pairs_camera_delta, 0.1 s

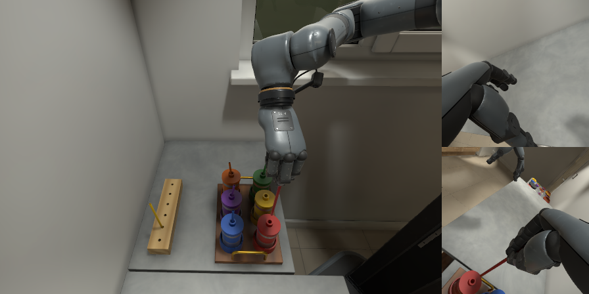R 122 55 450, 1 78 63, 7 63 -78, 0, tips 17 43 123, 24 52 125, 6 52 124, -13 41 63. L 285 298 239, 1 73 69, 87 -34 35, 96, tips 17 13 122, 29 -106 123, 6 -107 125, -18 -107 121. Base. Camera 686, -1 -73 -69

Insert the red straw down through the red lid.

R: position x=+1 y=+7 z=+10 thumb thumb_x=+0 thumb_y=+3 thumb_z=-1 index index_x=+0 index_y=-1 index_z=+0 middle middle_x=+0 middle_y=-1 middle_z=-1 ring ring_x=+0 ring_y=+0 ring_z=+1 | L: position x=+0 y=+0 z=+0 | base forward=+0 left=+0 turn_left=+0.0
